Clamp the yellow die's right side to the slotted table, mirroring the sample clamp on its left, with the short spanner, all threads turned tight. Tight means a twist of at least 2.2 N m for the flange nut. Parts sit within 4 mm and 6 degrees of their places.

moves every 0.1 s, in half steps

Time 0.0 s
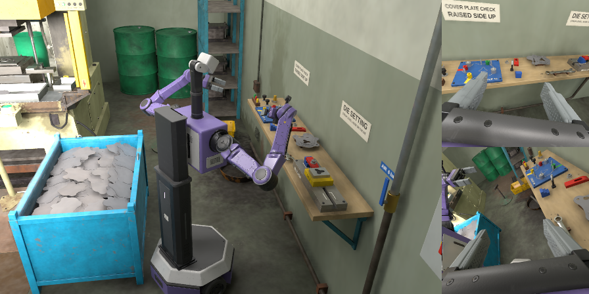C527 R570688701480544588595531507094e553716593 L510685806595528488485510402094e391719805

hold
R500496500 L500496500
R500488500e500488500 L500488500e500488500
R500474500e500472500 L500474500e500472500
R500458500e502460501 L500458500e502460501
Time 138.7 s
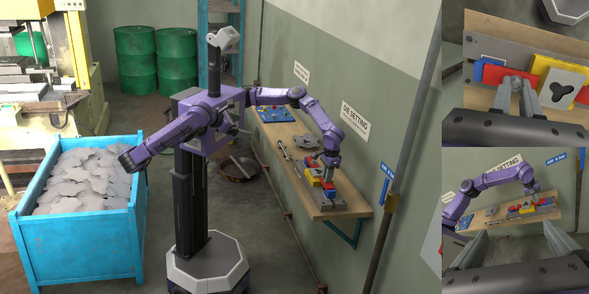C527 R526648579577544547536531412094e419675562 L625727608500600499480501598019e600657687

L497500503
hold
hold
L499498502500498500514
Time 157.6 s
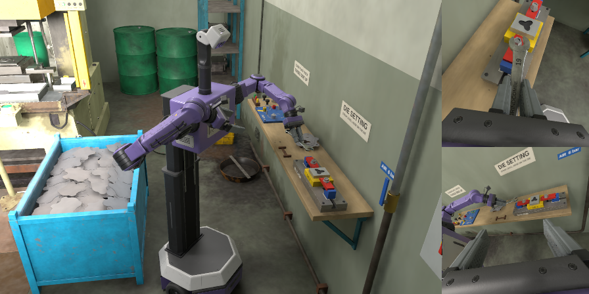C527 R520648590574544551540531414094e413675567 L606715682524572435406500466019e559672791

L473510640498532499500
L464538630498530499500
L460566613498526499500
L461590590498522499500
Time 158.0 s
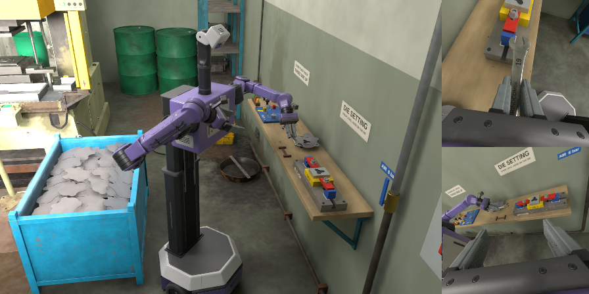C527 R519648590574544551540531414094e413675567 L601721702513571431402500481019e537678800

L465600570498516499500
L474586548500512500500
L482562534500508500500
L489534517
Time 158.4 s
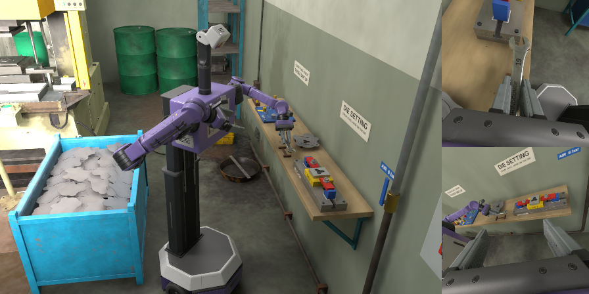C527 R520648590574544551540531414094e413675567 L597734710509570430401501488019e528679801

L494516509
hold
hold
hold
L500504500
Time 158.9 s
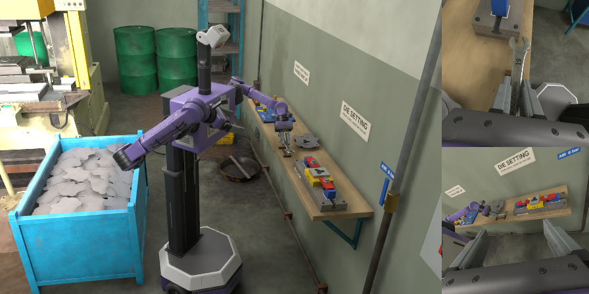C527 R520648589574544551540531414094e413675567 L596736711508571430401500489019e528680801

L500512500
L500524500499500502500
L499536502
L499546502
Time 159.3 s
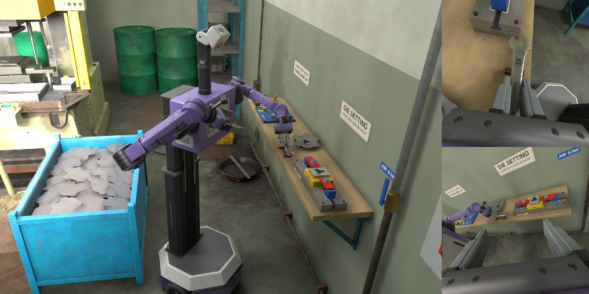C527 R519648589574544551540531414094e413675567 L596740711508570429401500489019e529680801

L501548503
L500540500
L500528500
hold
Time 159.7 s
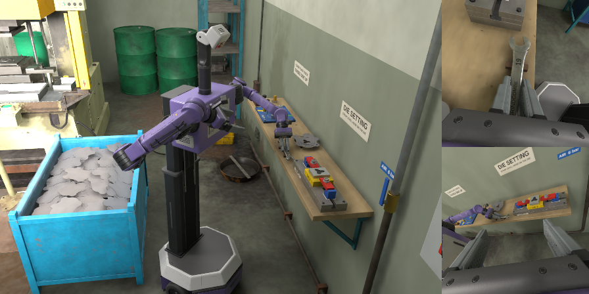C527 R520648589574544551540531414094e413675567 L596746711508570429401500489019e531681800

L499506502502500501518
L499502502
hold
hold
L500500500
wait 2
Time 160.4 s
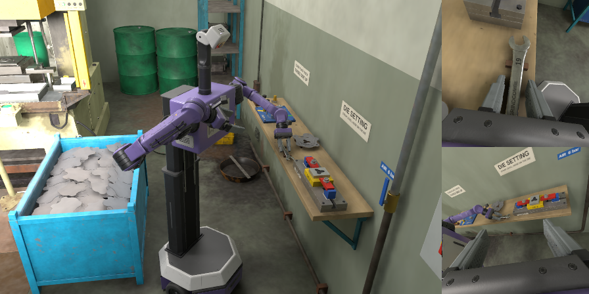C527 R519648589574544551540531414094e413675567 L596747711507571430401499489037e531681800

L500490500
L500480500
L499460502
L500440506500500500523e476490505
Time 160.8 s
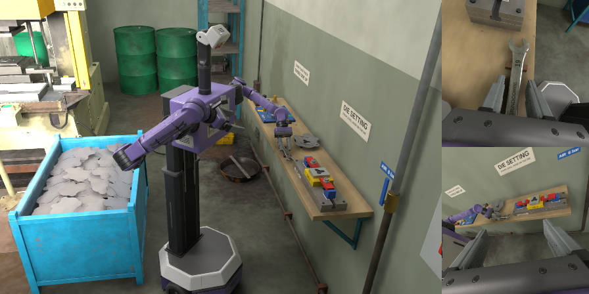C527 R520648589574544551540531414094e413676567 L596744711507571430401499489037e530680800

L497422523e458490507
L494412541e446488506
L492416551e442488504
L494424552
